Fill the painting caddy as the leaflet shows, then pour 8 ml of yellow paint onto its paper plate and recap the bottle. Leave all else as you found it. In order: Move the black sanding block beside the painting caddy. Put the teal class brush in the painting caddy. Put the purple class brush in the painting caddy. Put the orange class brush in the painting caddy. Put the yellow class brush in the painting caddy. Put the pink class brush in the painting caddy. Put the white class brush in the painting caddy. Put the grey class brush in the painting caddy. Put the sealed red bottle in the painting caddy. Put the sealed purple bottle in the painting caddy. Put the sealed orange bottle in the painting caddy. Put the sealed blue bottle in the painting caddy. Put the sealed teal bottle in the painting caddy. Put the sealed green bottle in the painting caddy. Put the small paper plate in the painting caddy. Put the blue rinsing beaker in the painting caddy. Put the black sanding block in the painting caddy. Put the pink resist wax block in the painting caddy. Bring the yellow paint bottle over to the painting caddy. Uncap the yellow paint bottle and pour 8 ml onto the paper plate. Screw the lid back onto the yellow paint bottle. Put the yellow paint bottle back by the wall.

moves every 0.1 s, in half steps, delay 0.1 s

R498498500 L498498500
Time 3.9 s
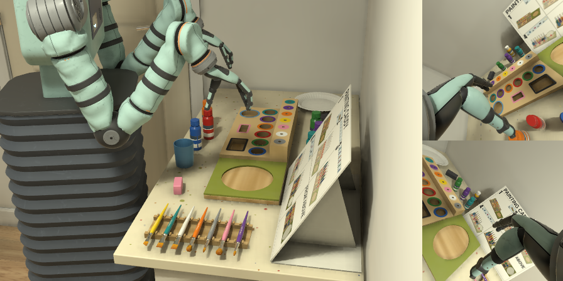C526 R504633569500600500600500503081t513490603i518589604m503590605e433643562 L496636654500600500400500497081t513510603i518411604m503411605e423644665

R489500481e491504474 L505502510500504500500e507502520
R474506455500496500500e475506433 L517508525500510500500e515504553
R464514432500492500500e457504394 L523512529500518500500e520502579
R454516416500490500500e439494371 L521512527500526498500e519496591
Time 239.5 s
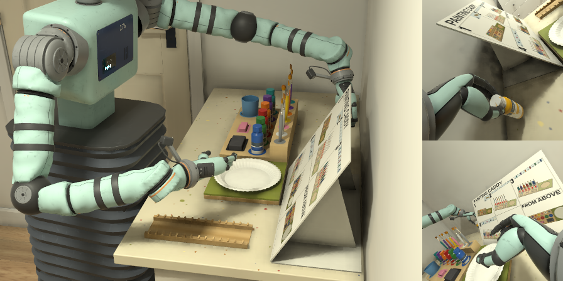C526 R499656548522517596597500477033t513508605i513570606m505537562e393660516 L587665610500600501471499596020t513478604i520445605m505446605e519610667

L496388501498506501500
L497386499500506500500
L496388500500506500500t500485496
L493388498501506502500
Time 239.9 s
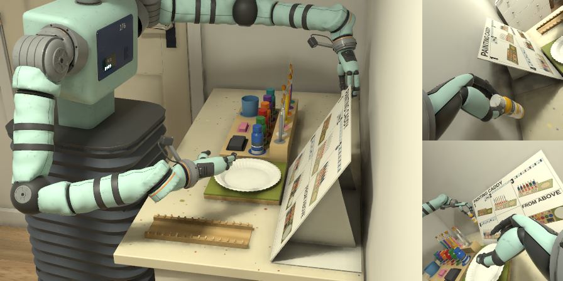C526 R499656548522517596597500477033t513508605i513570606m505537562e393660516 L587641610501600500475500597019t513477604i520445605m505446605e521599671

L481394494501506502500e501442497
L458404486500506500500
L435424475500504500500
L415452466498504501500
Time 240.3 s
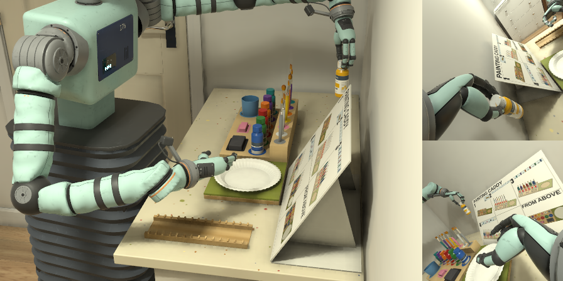C526 R499656548522517596597500478033t513508605i513570606m505537562e393660516 L581619607501600500479500598020t513477604i520445605m505446605e521587674

L402478462499506503500
L397492459501506502500
L397498458501506502500
L397498458499506503500
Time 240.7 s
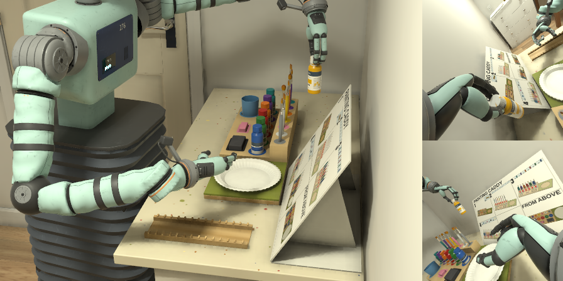C526 R499656548522517596597500478033t513508605i513570606m505537562e393660516 L560615599501600501483499598020t513477604i520445605m505446605e519583682

L397498458499506503500
L397498458499506503500
L397498458498508501500
L397500458
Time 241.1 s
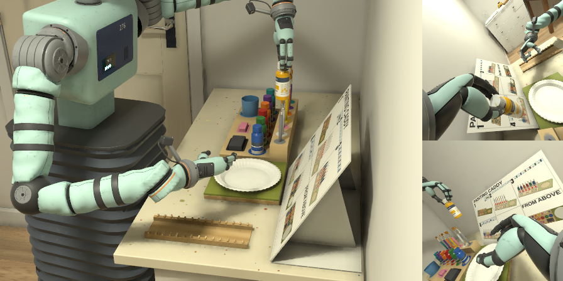C526 R499656548522517596597500478033t513508605i513570606m505537562e393660516 L538615590501600500487500599020t513477604i520445605m505446605e518580684

L397502458499506503500e505484473
L397506459501508502500
L405524463
L420552468498506501500
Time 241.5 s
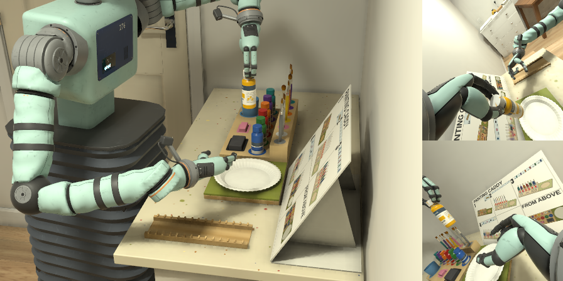C526 R499656548522517596597500478033t513508605i513570606m505537562e393660516 L515617581501600501491499600020t513477604i520445605m505446605e519577678

L445576478499506503500
L471594490499506503500
L489592498498506501500
L494574502
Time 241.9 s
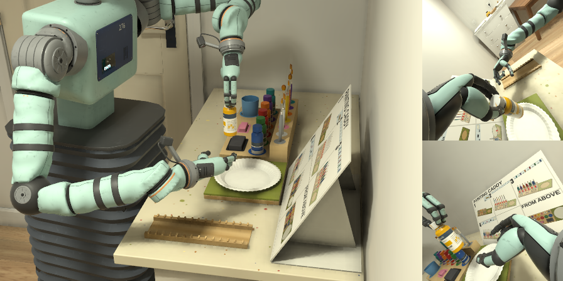C526 R499656547522517596597500477033t513508605i513570606m505537562e393660516 L505635576500600500496500600020t513477604i520445605m505446605e521585672

L497546503
L497518503
hold
hold
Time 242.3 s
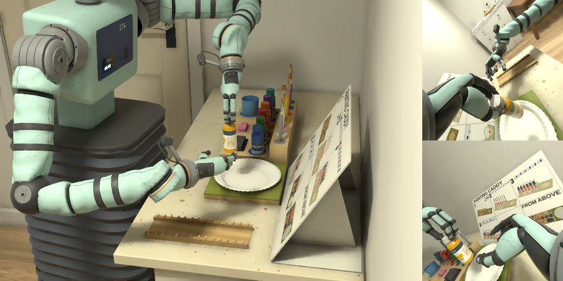C526 R499656548522517596597500477033t513508605i513570606m505537562e393660516 L505644577500600500496500600020t513477604i520445605m505446605e521594671

hold
hold
L501498502
L501498502
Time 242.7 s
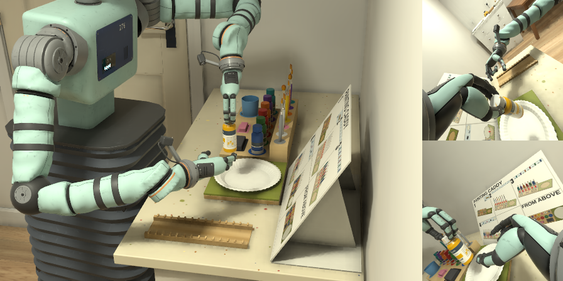C526 R499656548522517596597500477033t513508605i513570606m505537562e393660516 L505644577500600500496500600020t513477604i520445605m505446605e521594672

hold
L499496503
hold
hold
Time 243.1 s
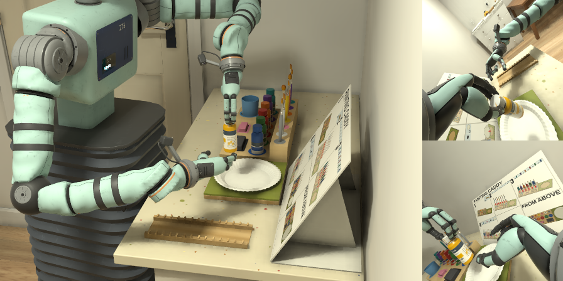C526 R499656548522517596597500477033t513508605i513570606m505537562e393660516 L505644577500600500496500600020t513477604i520445605m505446605e521594672

hold
R498498501 L498498501
R498500501e501494508 Le497496499
Re500488513 Le495494498
Re501482515 L499498503e493492498
Re501480515 Le491494499
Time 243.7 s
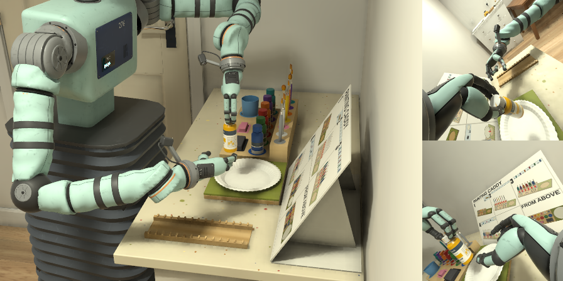C526 R499656547522517596597500477033t513508605i513570606m505537562e393658517 L506644577500600500496500600020t513477604i520445605m505446605e521593672

Re502476516 Le491490499
R499500503e503472520 Le489488498
Re503468520 Le489488498
Re505466519 Le489488498
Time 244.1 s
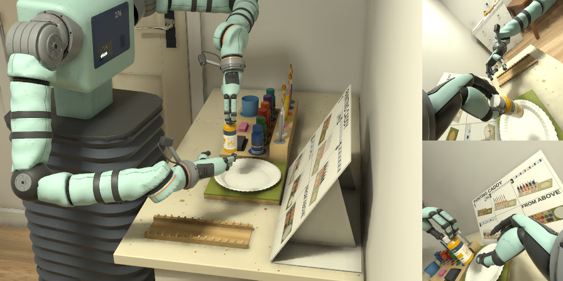C526 R499656548522517596597500478033t513508605i513570606m505537562e393653521 L506644577500600500496500600020t513477604i520445605m505446605e519590672

Re505466519 Le489486498
Re507466519 Le489486498
R498498501e508466516 Le488486496
Re508464516 Le488486496
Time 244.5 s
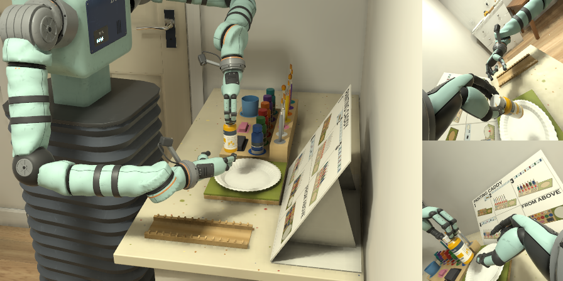C526 R498656548522517596597500478033t513508605i513570606m505537562e394646525 L506645577500600500496500600020t513477604i520445605m505446605e516587672

Re511462517 Le488486496
R498496501e510466515 Le488486496
Re509470512 L498496501e490488497
Re509478507 Le492492496
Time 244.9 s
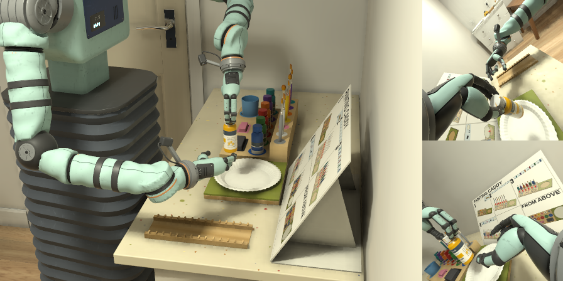C526 R498656548522517596597500478033t513508605i513570606m505537562e396638529 L506645577500600500496500600020t513477604i520445605m505446605e514584671

Re507482506 Le495492498
R498496501 L499496503
hold
hold
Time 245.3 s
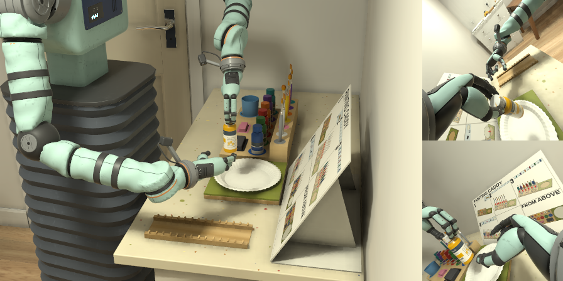C526 R498656548522517596597500478033t513508605i513570606m505537562e398634530 L506644577500600500496500600020t513477604i520445605m505446605e512582671

hold
hold
hold
hold
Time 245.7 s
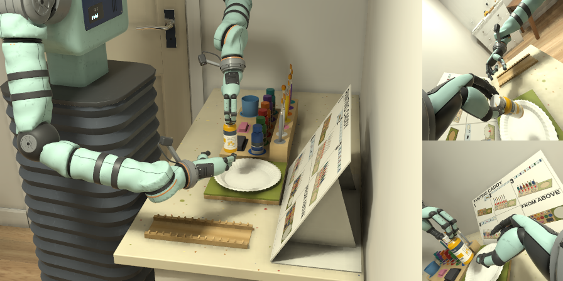C526 R498656548522517596597500477033t513508605i513570606m505537562e397634530 L506645577500600500496500600020t513477604i520445605m505446605e512582671

B500500501
B500501503
B500502505
B499502507
B499503508
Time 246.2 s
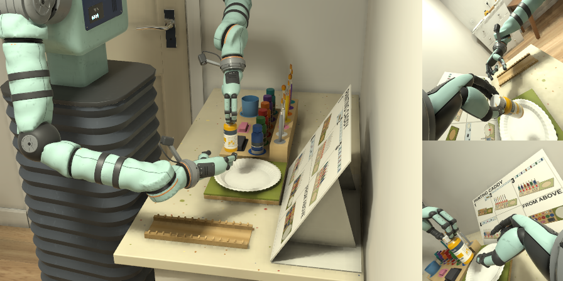C526 R499656548521517596598500478033t513508605i513570606m505537562e398634531 L506644578500600500496500600020t513477604i520445605m505446605e512582672

R499496503 B499504510
B499504512
B499504513
B499505514
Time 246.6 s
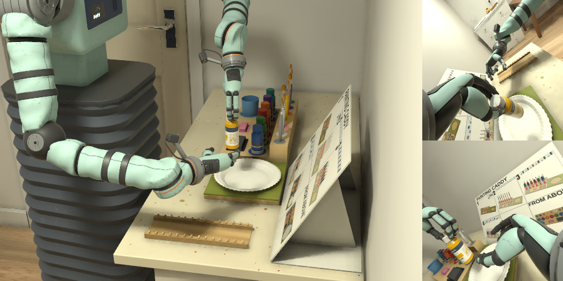C526 R501656553518517597598500481033t513508605i513570606m505537562e401634532 L507644582500600500492500600020t513477604i520445605m505446605e510582677

B499506515
B498506516
B498505517
B499506517
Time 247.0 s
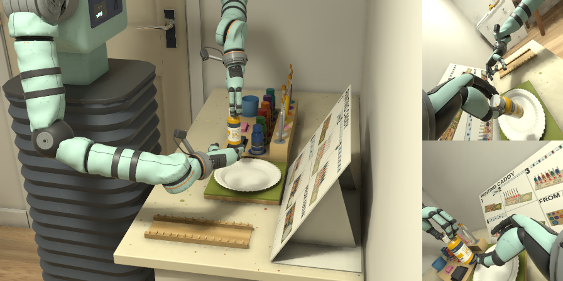C526 R504656560514517598599500486033t513508605i513570606m505537562e405634534 L509645589500600500488500599020t513477604i520445605m505446605e508582684

B499506517
B498506517
B498506517
B499506516
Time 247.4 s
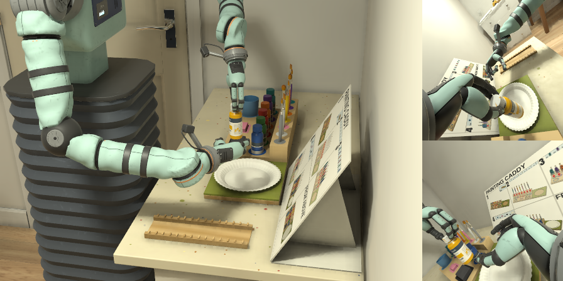C526 R507656567509517598600500491033t513508605i513570606m505537562e410634536 L510645597500600500483500598020t513477604i520445605m505446605e504582691

B499505515
B498505514
B499505513
B499504512
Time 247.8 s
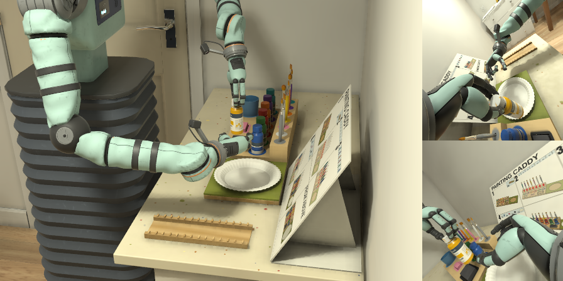C526 R510656574504517598600500496033t513508605i513570606m505537562e414634539 L511644604500600500478500598020t513477604i520445605m505446605e500582698

B499503511
B499503509
B499503507
B500502505
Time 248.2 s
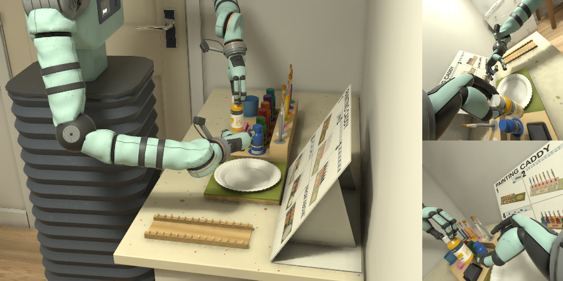C526 R511656579501517599600500499033t513508605i513570606m505537562e416634541 L512644609500600500475500597020t513477604i520445605m505446605e498582703

B500501504
hold
hold
hold
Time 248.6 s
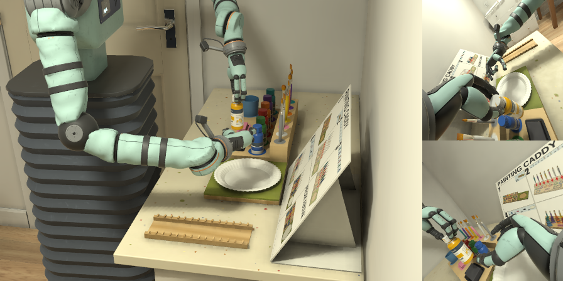C526 R512656581500517599600500500033t513508605i513570606m505537562e417634541 L512644611500600500474500596020t513477604i520445605m505446605e497582704

hold
Ri500501500
Rt500496500i501505500m500500506 Lt499485496
Rt500490500i503511500m499506523
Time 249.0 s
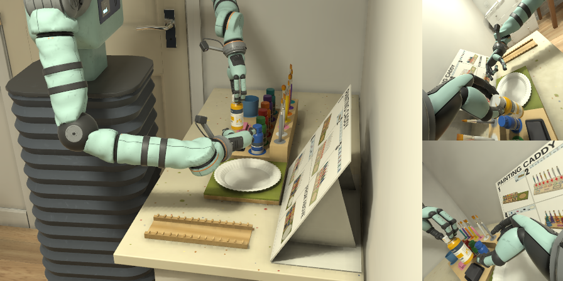C526 R512656581500517599600500500033t513508605i513571606m505536563e417634541 L512644611500600500474500596020t513477604i520445605m505446605e497582704

Rt500485499i504515499m498528538
Rt500485498i504514498m499548534
Rm499540520
Rt500495499m500529504
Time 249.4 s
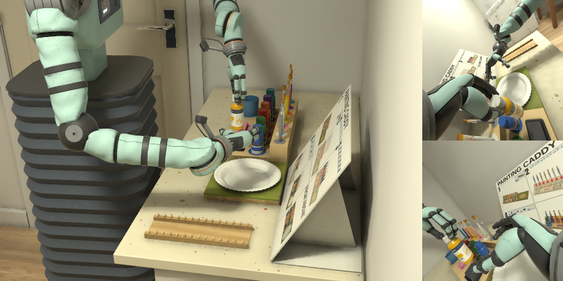C526 R512656581500517599600500500074t513493604i517587605m504570604e417634541 L512644611500600500474500596020t511478604i520445605m505446605e497582704

hold
Rm500507499 Lt502485496
hold
R499496506502500500500t500509501i500492501m500496500 L498496500500502500500
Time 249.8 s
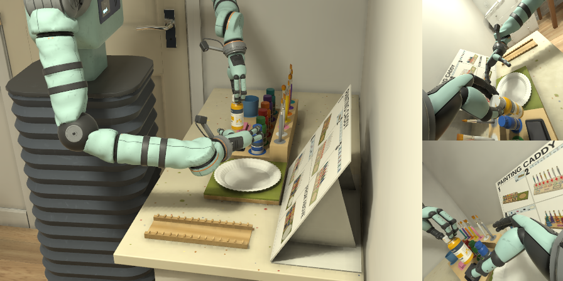C526 R512656581500517599600500500081t512489603i518589604m504589605e417634541 L512644611500600500474500596020t511478604i520445605m505446605e497582704

R500496530508498499500t500514501i500487501m500490500 L498496500500510500500
R499494555512498500500t500516501i500485501m500488500 L498498502500518500500
R500494575518498502500t500507500i500494500m500488500 L498498502500530500500
R499494583520496499500t500506500i500494500m500495500e515506534 L496496502500544500500
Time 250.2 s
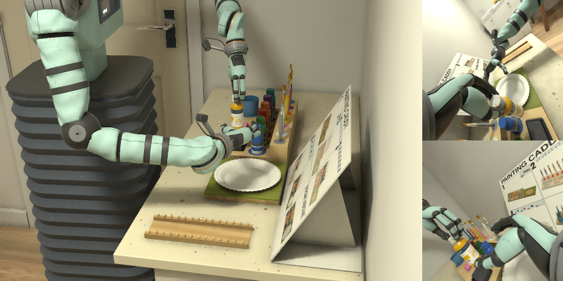C526 R512655589498510599600500501061t513504604i517575605m504579605e418635545 L512645611500600500484500599020t512478604i520445605m505446605e497581704

R497496571514496500500m500495500e514502516 L498496502500554500500
R496498551508498501500t500504500i500498500m500499500e509500509 L498496500500560500500
R497498527t500507500i500497500m500498500e504500503 L496496499500562500500
Rt500501500i500499500 L496496501500560500500
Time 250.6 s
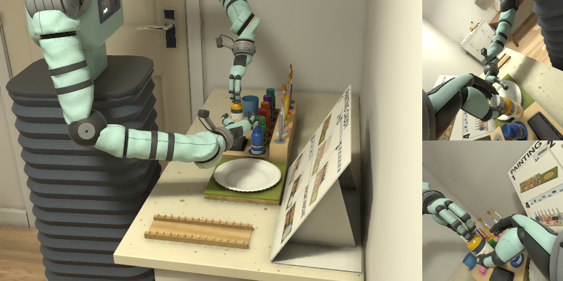C526 R512655603496500600600500504052t513508604i517572605m504573605e420636550 L512644612500600500525500597020t512478604i520445605m505446605e499580700

Rt500499500m500497500 L496498501500552500500
L496498501500540498500
L498496500500526498500
L498496500500516500500
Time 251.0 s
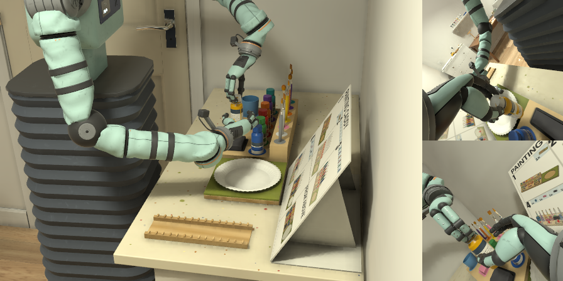C526 R512655603496500600600500504049t513509604i517570605m504571605e420636550 L511645612500600500557500582020t512478604i520445605m505446605e499583694

hold
hold
hold
hold
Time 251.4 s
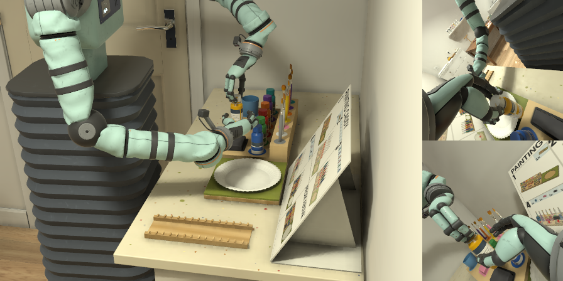C526 R512655603496500600600500504050t512509604i517570605m504571605e420636550 L511645611500600500561500579020t512478604i520445605m505446605e499583692

R498496502
hold
R498496502
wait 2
R497498504
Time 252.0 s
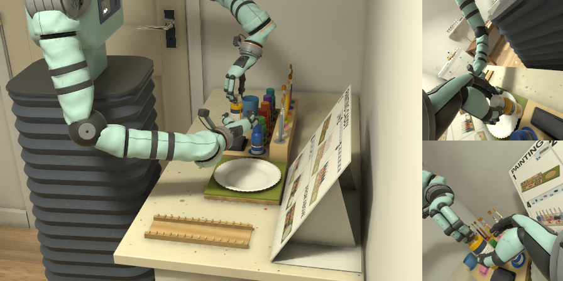C526 R512654604496500600600500504050t512509604i517570605m504571605e420636550 L511645612500600500561500579020t512478604i520445605m505446605e499583692

R497498521
R495496537500500498500 Lt503485496
R495496543
R496496545500500498500
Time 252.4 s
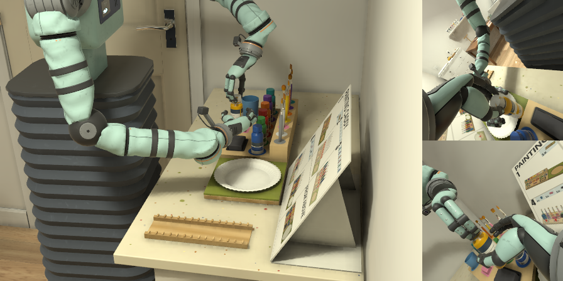C526 R511654609496500600600500504050t512509604i517570605m504570605e420637553 L511645611500600500561500579020t513478604i520445605m505446605e499583692

R496496545e506500515
R495496543e507498507
R495498541500500498500e505500511
R495498537 Lt500485496
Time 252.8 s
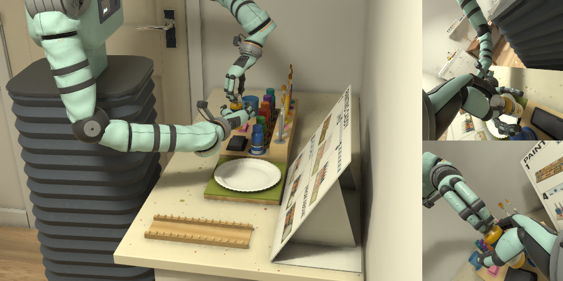C526 R511654619496500600600499504050t512509604i517570605m504570605e421637556 L511644612500600500561500579020t514478604i520445605m505446605e499583692

R497496523
R497496508
hold
hold
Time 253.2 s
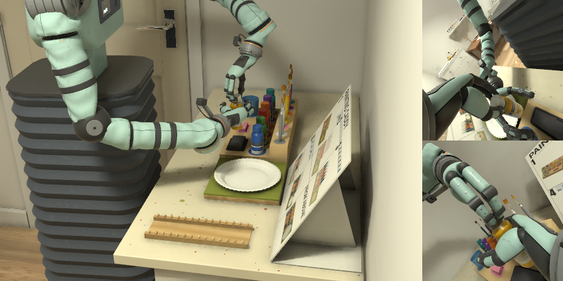C526 R511654623496500600600498504050t512509604i517570605m504570605e421637559 L511645612500600500561500579020t514478604i520445605m505446605e499583692

Rt500503500i500497500m500497500
Rt500505500i500495500m500495500
Rt500505500i500495500m500495500
Rt500505500i500495500m500495500
Rt500504500i500495500m500495500 Lt499485496
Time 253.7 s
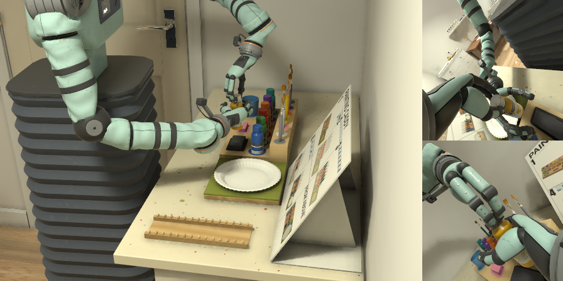C526 R511654623496500600600498504041t513513604i517566605m504566605e421637559 L511645612500600500561500579020t514478604i520445605m505446605e499583692

Rt500504500i500495500m500495500
Rt500503500i500495500m500495500
Rt500504500i500495500m500495500
Ri500495500m500495500
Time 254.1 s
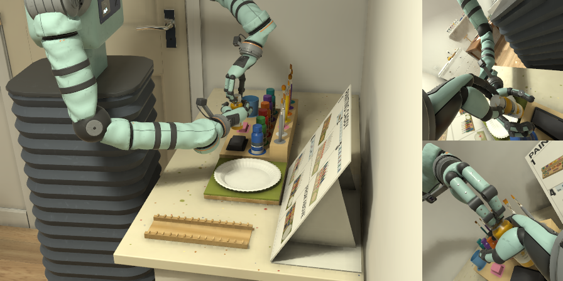C526 R511654623496500600600498504030t513517604i517560605m504560605e421637559 L511645612500600500561500579020t512478604i520445605m505446605e499583692

Rt500504500i500495500m500495500
Rt500504500i500495500m500495500
Rt500504500i500495500m500495500
Rt500504500i500495500m500495500
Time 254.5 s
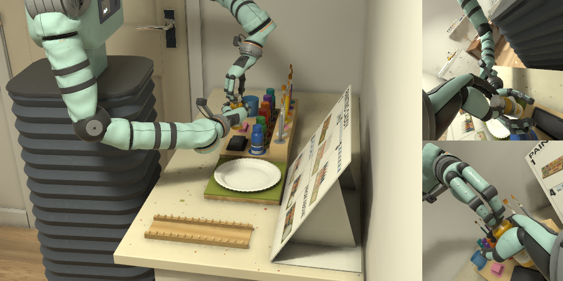C526 R511654623496500600600498504020t513521604i517554605m504553605e421637559 L511645612500600500561500579020t512478604i520445605m505446605e499583692

Rt500504500i500495500m500495500
Rt500504500i500495500m500495500
Rt500504500i501500500m500495500
Rt500505500m500495500
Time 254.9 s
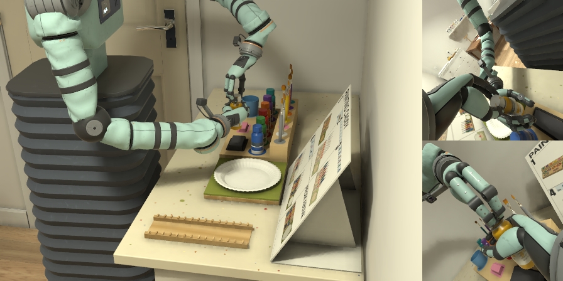C526 R511654623496500600600498504010t513526604i517548606m504547606e421637559 L511645612500600500561500579020t512478604i520445605m505446605e499583692

Rt500505500m500495500
Rt500505500
hold
Rt501513495i499489496m500496497
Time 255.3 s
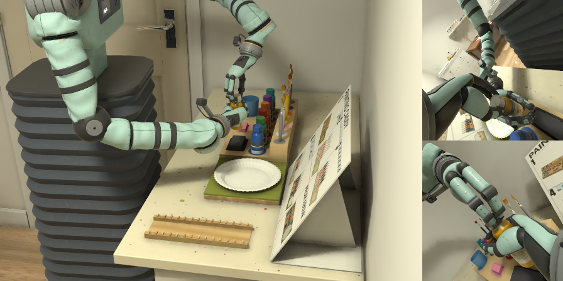C526 R511654623496500600600498504003t513531605i518550605m504542606e421637559 L511645612500600500561500579020t512478604i520445605m505446605e499583692

Rt503526486i498480491m500491494
Rt505533478i498475486m501488492
Rt505528481
Rt505523485i497478487m501493496
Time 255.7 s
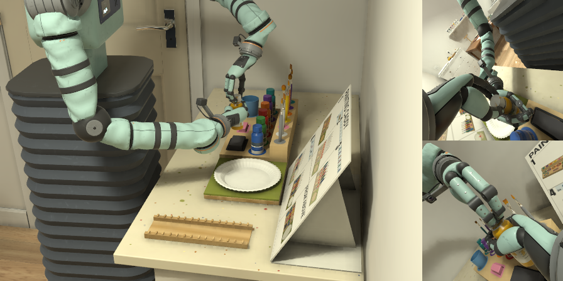C526 R511654623496500600600498504000t512543599i518544603m504535601e421637559 L511645612500600500561500579020t512478604i520445605m505446605e499583692

Rt505520487
Rt505521487i498477487
Ri498477486m500496498
Rt505522486
Lt500489497i500505498m500506498
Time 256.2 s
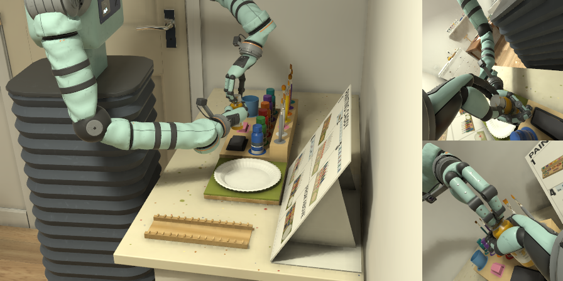C526 R511654623496500600600498504000t512543600i518543603m504532599e422637559 L511645612500600500561500579019t512478604i520445605m505446605e499583692

Lt500496499i500502499m500502499
Rm500497499 Lt500501500i500499500m500499500
Lt500501500i499499500m500499500
Ri498477485m500497498 Lt500502500i499498500m500498500
Lt499502500i500498500m500498500
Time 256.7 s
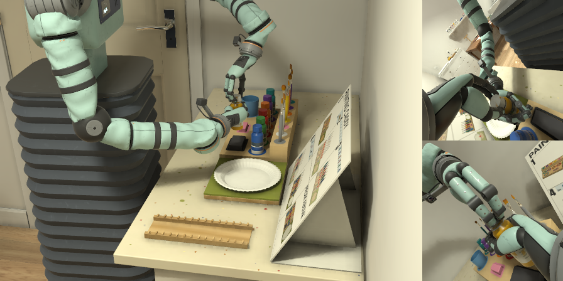C526 R511654623496500600600498504000t512543600i518543603m504531599e421637559 L511644612500600500561500579023t513480605i520443605m505444605e499583692

Rm500496498 Lt500505500i500494500m500493500
Rt506522486i498478486 Lt500508500i500491500m500490500
hold
hold
